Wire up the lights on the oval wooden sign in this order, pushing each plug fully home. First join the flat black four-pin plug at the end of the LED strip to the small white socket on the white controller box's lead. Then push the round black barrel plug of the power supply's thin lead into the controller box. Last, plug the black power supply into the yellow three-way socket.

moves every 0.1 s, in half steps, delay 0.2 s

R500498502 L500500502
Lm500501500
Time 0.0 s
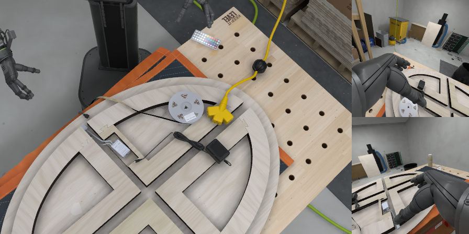C567 R399834419579560485492486401081t513490603i518589604m503590605r489590602l476588586e326839506 L529788452487562422401492510081t513510603i518411604m503411605r489410602l476412586e548770553

Li498500500m500516499r500509501l500502501
Li496500500m500537488r500536496l502520506
L502498504i496500500m501547468r502554473l505545497
Li497500500m502536463r502544457l506552473
Lm501516473r502521462l504533460
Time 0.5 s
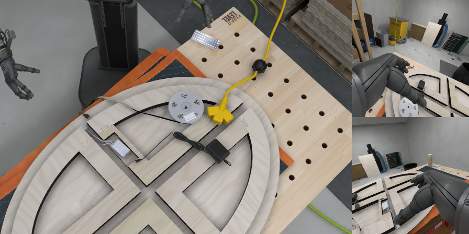C567 R399834419579560485492486401081t513490603i518589604m503590605r489590602l476588586e326839506 L528788452487562422401492510078t513510603i516411604m503428603r489423603l477417588e548770553

Lm501504488l501511468
Lm500501494l500500488
Lm500500496r500500496l500500496
Rm500499500 Lm500500497r500499496l501499498
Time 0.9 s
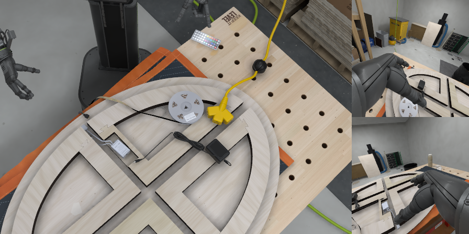C567 R399834419579560485492486401081t513490603i518589604m503590605r489590602l476588586e326839506 L529788453487562422401492510061t513511603i513411604m505463566r491467560l482468553e548770553

Ri498500500m500484499r500491501l500498501 Lr500500498l501500498
Ri496500500m500463488r500464495l502480506 Lr500500499l500500499
Ri496500500m501453468r502446473l505455497
Ri497500500m502464463r502456456l506448473
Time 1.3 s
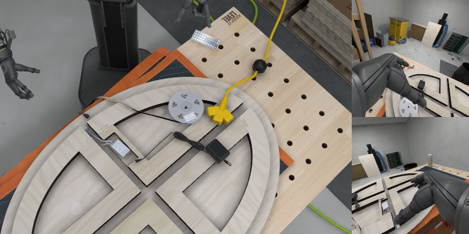C567 R399834419579560485492486401081t513490603i517589604m503580605r489584603l477586587e326839506 L529788452487562422401492510061t513511603i513411604m505463562r491467556l482467550e548770553

Rm501484473l504467460
Rm501496488l501489468
Rm500499494l500500488
Rm500500496r500501496l500500496
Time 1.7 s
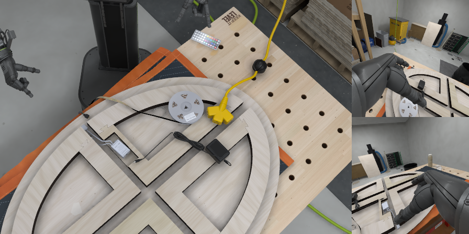C567 R399834419579560485492486401061t513490603i513589604m505537567r491533561l482532558e326839506 L529788452487562422401492510061t513511603i513411604m505463562r492467556l482468550e548770553

Rm500500497r500501496l501501498 L502500502
Rr500500498l501500498 L506506498502504502500
Rr500500499l500500499 L512516491506510504500
L523530483510518506500
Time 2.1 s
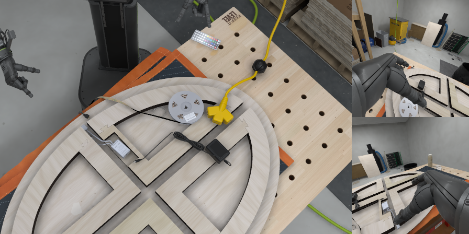C567 R399834419579560485492486401061t513489603i513589604m505537563r491534556l482533551e326839506 L529788452487562422401492510061t513511603i513411604m505463562r492467556l482468550e548770553

L531546471514526509500
L536564462516534511500
L536584452517542513500
L531606445517552515500
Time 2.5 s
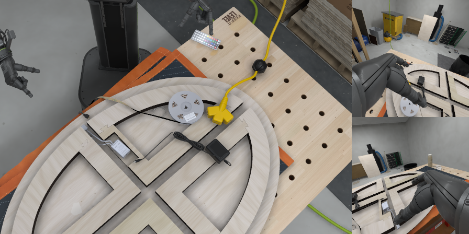C567 R399834419579560485492486401061t513489603i513589604m505537562r491534556l482532550e326839506 L532794449477566428403487520061t513511603i513411604m505463562r492467556l482468550e554775551

L517628437517562515500e583630432
L497652432513570515500e574646419
L469672428509576512500e560662409
L439684429503580512500e541672400
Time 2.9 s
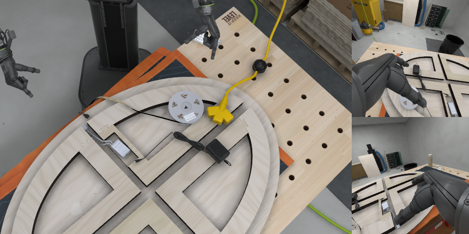C567 R399834419579560485492486401061t513489603i513589604m505537562r491534556l482532550e326839506 L536812440451569447415476547061t513511603i513411604m505463562r492467556l482468550e567791543

L411690430500580510500e519684393
L385684431494576504500e493678382
R498500504 L355672433492572496500e466660368
L319650438489574483500e439634351
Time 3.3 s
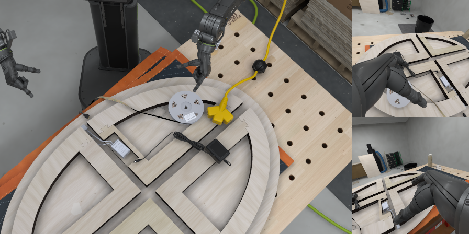C567 R399834419579560485492486401061t513489603i513589604m505537562r491534556l482532550e326839506 L525843428429566477446469578061t513511603i513411604m505463562r492467556l482468550e575819527

L286628448483578473500e417602342
L269604463478582463500e399566339
L271582479474582457500e389534347
L286562496470580453500e384508360
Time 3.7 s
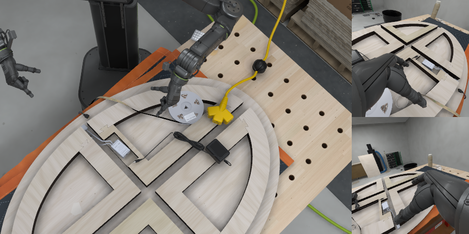C567 R399834419579560485492486401061t513489603i513589604m505537562r491534556l482532550e326839506 L501866419429570501478476594061t513511603i513411604m505463562r492467556l482468550e568844504

L313548507466574452500e387488381
L345536513466566454500e396478403
L379528514468554458500e409472424
L411520512474542465500e427470443
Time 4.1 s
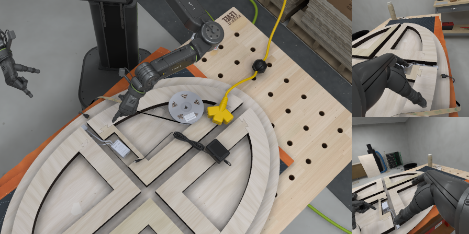C567 R399834419579560485492486401061t513489603i513589604m505537562r491534556l482532550e326839507 L462880417458589517524493597061t513511603i513411604m505463562r492467556l482468550e549847480

L442514509479530475500e448474462
L468506507487518485500
hold
L498498502498504498500
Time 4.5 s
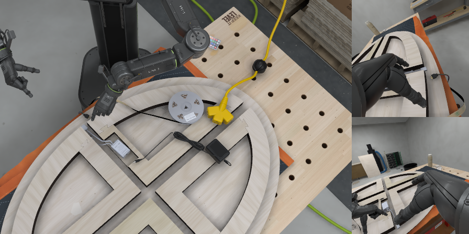C567 R398834419579560485492486401061t513489603i513589604m505537562r491534556l482532550e326839507 L447885419480597511546499589061t513511603i513411604m505463562r492467556l482468550e536843469

hold
hold
hold
hold
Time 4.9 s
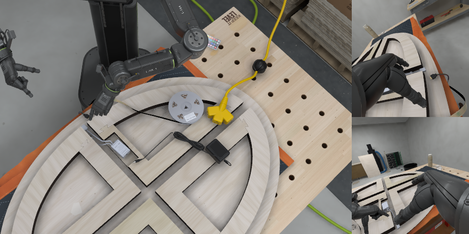C567 R399834419579560485492486401061t513489603i513589604m505537562r491534556l482532550e326839507 L446885419482598510549500587061t513511603i513411604m505463562r492467556l482468550e534842468

hold
hold
L504498504
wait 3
R510522508506508502500t500502500i500499500 L490512502t500499500i500501500
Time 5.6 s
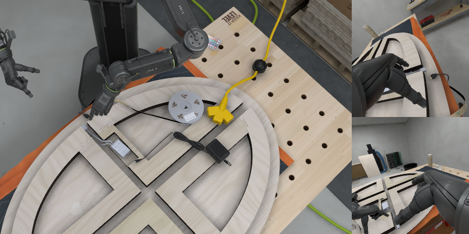C567 R399834419579560485492486401061t513489603i513589604m505537562r491534556l482532550e326839507 L447884419482598510549500587061t513511603i513411604m505463562r492467556l482468550e535842468

R519546515512518505500t500507501i500494501 L478524501t500493501i500507501
R529574523520528509500t500512501i500488501 L468534501t500488501i500512501
R533588528524534511500t500515501i500485501 L464536498t500485501i500515501
R537596528526538511500t500513500i500486500 L466536498t500487500i500514500
R537600528526538511500t500512500i500487500 L470536501t500488500i500513500
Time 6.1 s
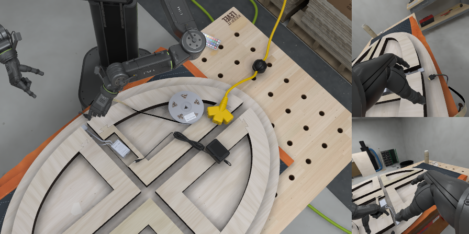C567 R400839420577562483486490401054t513494604i513585605m505537562r491534556l482532550e326840507 L445887419482598511549500587054t513506604i513416605m505463562r492467556l482468550e532843467

R539600528526538511500t500513500i500488500 L476532501t500486500i500512500
R539598528526538511500t500512500i500488500 L482530503t500496500i500503500
R537588526525540513500t500509500i500495500e540530450 L488530503t501486498i501513498m500500498r500499498l501499499
R535580524526538511500t500502500i500495500e539510446 L494528504t499500500i500503500m501500500r500499500l501500500
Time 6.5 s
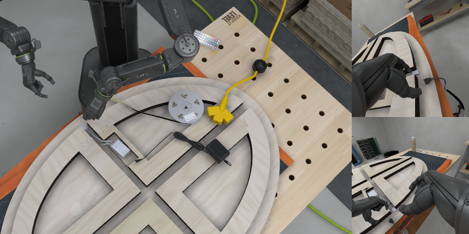C567 R406858424567570477463504407027t513512605i513565605m505537562r491534556l482532550e329846504 L438894418482598511549499587026t513488605i513435605m505463562r492467556l482468550e527847465

R539582516520528509500t500503500e539496446 L498520504t500497500i500503500m500500501
R548592510512516507500t500503499i500496499e536492450 Lt500495499i500504499m500500501r500500501
R552592504506508504500t501514496i502486496m500500498r500500498l501501498e536494454 Lt502481495i502518495m500500498r500500498l500500498
R548580500t500502500i500498500m500499500r500500499l501500500e536496458 Lt500499500i499500500m499500500r500500499l500499500
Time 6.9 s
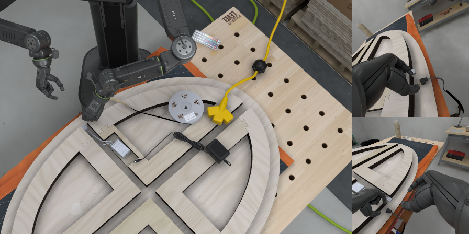C567 R412873428558577474444514418015t513519605i513558605m505537562r491534556l482532550e335849496 L436899418482598511549500587017t513482604i513442605m506463562r492466555l482467550e525850466

R534552500t501508498i501492498m500500499r500500498l500500499e525494469 Li499493502m500500501r500500501
Rt499494502i498507502m500500501r500500501l500500501e515496483 Lr500500501l500500501
hold
hold
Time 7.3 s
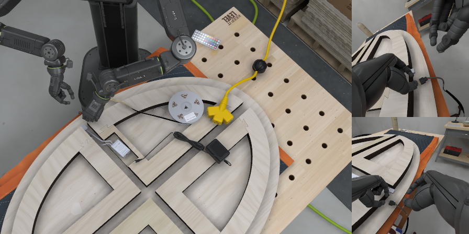C567 R419886428556579474441515421004t513527603i514551604m505536562r491534555l482533549e340848489 L436899418482598510549500587004t514473603i514449603m505463561r492466555l482467549e525850466

hold
hold
Ri500501500
R502498502
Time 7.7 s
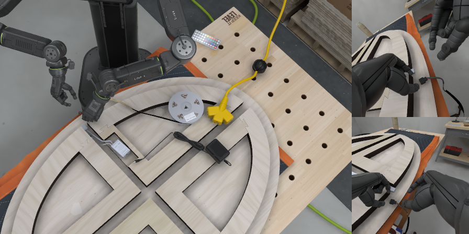C567 R420888428555579474441515421012t512522605i513556605m505537562r491534556l482533550e341848488 L436899418482598510549500587015t513480604i513441605m505463563r492466556l482467550e525850466

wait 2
L496514506
L490530510
L488536509
L490530508
L494524508
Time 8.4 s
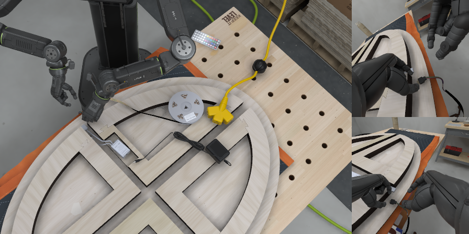C567 R421888428556579474441515421012t512522605i513556605m505537562r491534556l482533550e341848488 L436900419482598510549500587015t513480604i513441605m505463563r492466556l482467550e524851466

L498518506
L500512504
L500508504500502500500
hold
